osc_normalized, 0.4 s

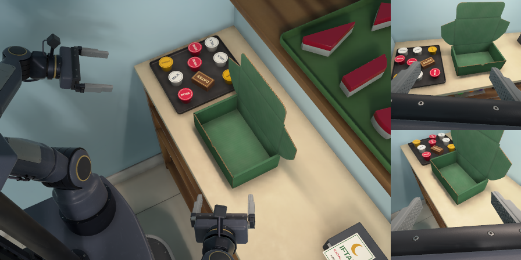R 389 -97 285, 47 73 -50, 87 -49 10, 110. L 264 365 344, 89 -21 -41, -24 -97 -2, 110. Base. Camera 218 -412 1194, 18 49 -85, 90 -43 -6

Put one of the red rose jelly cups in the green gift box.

[-0.009, 0.015, 0.005, -0.004, -0.001, 0.000, -1.00, -0.010, 0.016, -0.003, -0.006, -0.002, 0.000, -1.00, -0.089, 0.339, 0.005]
